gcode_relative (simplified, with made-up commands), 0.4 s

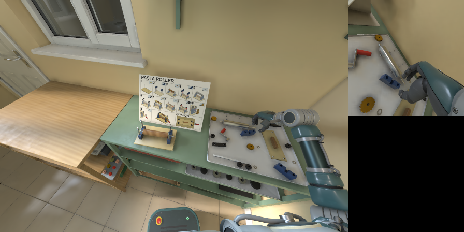R 483 -497 98, 0 -15 -99, 100 4 -1, 33, tips 15 23 125, 23 71 126, 6 71 125, -10 40 66, -21 39 59. Base. Head -3 48. Camera 130 -11 620, 66 -4 -75, -6 -100 0

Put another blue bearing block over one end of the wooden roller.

G91 G1 X-3.0 Y22.3 Z-0.3 A-8.6 B-0.3 C0.3 S33.4
